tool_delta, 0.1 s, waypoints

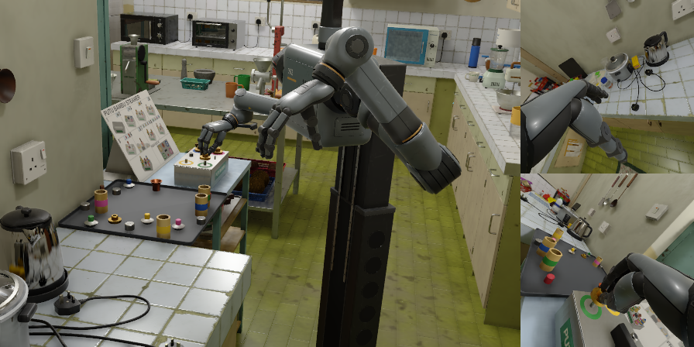R -162 657 2090, -35 88 -32, -65 -48 -59, 5, tips 16 36 123, 24 57 125, 6 58 125, -14 42 56. L 76 333 1119, 0 100 0, 92 0 38, 96, tips 17 13 122, 29 -106 123, 6 -107 125, -18 -107 121. Base. Camera 791, 2 33 94, 100 -5 0

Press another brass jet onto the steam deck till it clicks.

R500500499500500500495t503526489i498481491m500482490r500500500 L499500500
